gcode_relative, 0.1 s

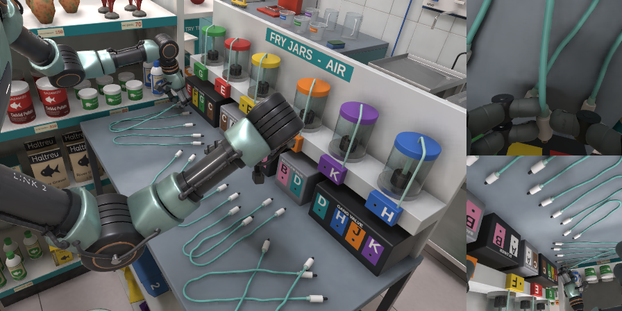R 556 -40 1071, 9 66 -75, -99 14 0, 126, tips 0 -75 146, 12 74 147, -12 74 147. L 541 533 893, 19 9 -98, -49 87 -1, 6, tips 0 13 129, 12 -10 129, -12 -11 131. Base. Camera 295 -604 1516, 32 74 -59, 94 -34 7

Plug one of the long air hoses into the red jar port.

T2 G91 G1 X7.3 Y-14.7 Z12.6 A0.0 B-0.1 C-2.2 S0.0
